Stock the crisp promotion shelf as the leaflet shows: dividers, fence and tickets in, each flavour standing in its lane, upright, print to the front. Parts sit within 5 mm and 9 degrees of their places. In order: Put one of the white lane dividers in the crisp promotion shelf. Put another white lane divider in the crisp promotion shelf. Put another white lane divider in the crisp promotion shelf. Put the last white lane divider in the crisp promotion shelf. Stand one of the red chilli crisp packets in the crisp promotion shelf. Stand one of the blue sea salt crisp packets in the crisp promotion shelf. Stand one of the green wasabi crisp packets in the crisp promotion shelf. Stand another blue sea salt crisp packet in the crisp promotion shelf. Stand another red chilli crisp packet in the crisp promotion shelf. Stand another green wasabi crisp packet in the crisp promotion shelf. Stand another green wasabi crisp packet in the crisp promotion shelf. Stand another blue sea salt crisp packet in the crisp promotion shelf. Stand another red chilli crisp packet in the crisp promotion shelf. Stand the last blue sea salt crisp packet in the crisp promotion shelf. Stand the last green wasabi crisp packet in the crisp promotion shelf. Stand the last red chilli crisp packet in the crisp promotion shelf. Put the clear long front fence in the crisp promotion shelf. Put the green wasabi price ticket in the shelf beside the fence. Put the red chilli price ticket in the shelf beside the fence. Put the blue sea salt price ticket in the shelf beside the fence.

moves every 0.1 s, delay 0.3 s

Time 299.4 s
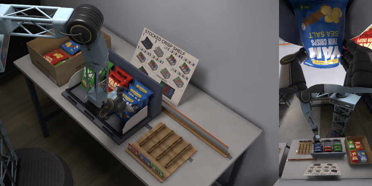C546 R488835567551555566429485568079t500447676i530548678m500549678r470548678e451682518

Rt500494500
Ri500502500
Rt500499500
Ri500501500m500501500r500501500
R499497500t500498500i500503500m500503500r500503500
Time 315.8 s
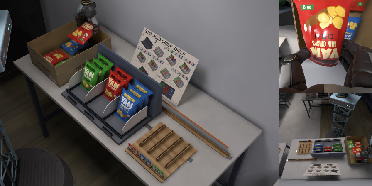C546 R424817706500600500427500568076t500449676i530549678m500549678r470550678e385657649

R501494496500497499500
R502489490501494498500
R504483480503488495500e497473491
R507480470503481493500
R508476463504475490500
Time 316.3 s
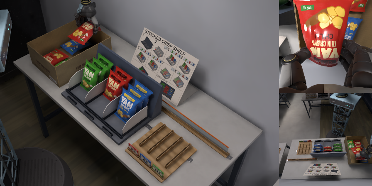C546 R424816705501600501425501566076t500449676i530549678m500549678r470550678e384656648

R510475459504472488500
R511475455505472486500
R511477454505474485500
R511480453506478484500
R511482453507482483500e479483499
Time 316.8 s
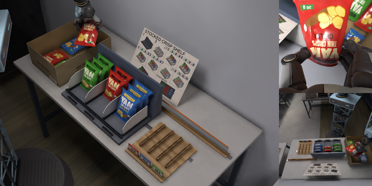C546 R429804687517598512405513530076t500449676i530549678m500549678r470550678e384637640

R511484453509488484500e483493503
R512487454511496486500e495501503
R513490454513502487500e513507498
R514494452515509490500
R514496450518515493500
